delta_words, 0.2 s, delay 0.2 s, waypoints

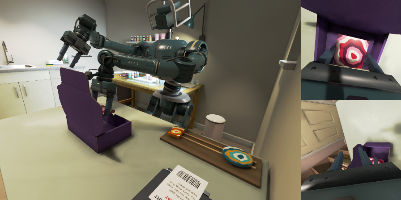R -373 57 650, -36 82 -45, 52 57 64, 46. L -201 236 544, -16 97 -19, -78 0 63, 89. Base. Camera 342, 1 32 95, 100 -4 0

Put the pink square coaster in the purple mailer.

R right 0 ccw 1 L down 72 tipaway 0 close 8 B500500500
